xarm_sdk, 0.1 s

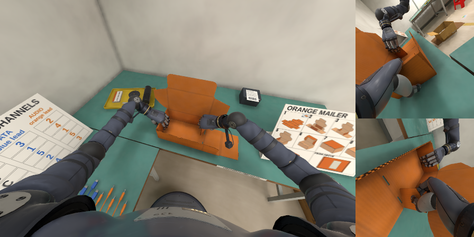R 518 -124 63, 47 -9 -88, 8 99 -6, 0, tips 19 50 118, 18 61 125, 4 56 123, -12 55 122, -28 57 109. L 522 130 23, -1 -24 -97, 25 94 -23, 11, tips 15 -30 124, 21 -55 125, 4 -56 125, -13 -55 122, -28 -74 109. Base. Head 5 52. Camera 115 5 632, 62 5 -78, 8 -100 0
right.set_servo_cartesian([517.8, -124.3, 63.5, -176.1, 28.3, 177.2])
right.set_gripper_position(0)
right.move_thumb(18.9, 50.1, 118.3)
right.move_index(18.0, 61.4, 125.2)
right.move_middle(4.1, 55.6, 123.3)
right.move_ring(-12.3, 55.3, 121.9)
right.move_little(-27.8, 57.2, 109.1)
left.set_servo_cartesian([522.4, 130.5, 22.9, -166.5, 3.0, 166.1])
left.set_gripper_position(95)
left.move_thumb(15.1, -29.9, 124.1)
left.move_index(20.8, -55.3, 125.2)
left.move_middle(3.9, -55.9, 125.3)
left.move_ring(-12.9, -55.1, 122.4)
left.move_little(-27.9, -74.3, 108.9)
base.move(0.0, 0.0, 0.0)
head.move(4.6, 51.7)

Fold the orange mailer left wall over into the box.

right.set_servo_cartesian([518.6, -123.3, 46.0, -175.3, 26.8, 177.7])
right.move_thumb(18.7, 67.2, 108.7)
right.move_index(19.6, 42.8, 118.3)
right.move_middle(4.6, 50.5, 121.0)
right.move_ring(-12.3, 55.2, 121.9)
left.set_servo_cartesian([521.5, 135.0, -8.3, -167.3, 0.0, 167.2])
left.set_gripper_position(79)
left.move_thumb(15.0, -29.1, 124.2)
left.move_index(20.8, -56.3, 125.2)
left.move_middle(3.9, -50.9, 125.3)
left.move_ring(-12.7, -55.3, 122.0)
left.move_little(-27.4, -72.6, 109.3)
base.move(0.0, 0.1, 0.0)
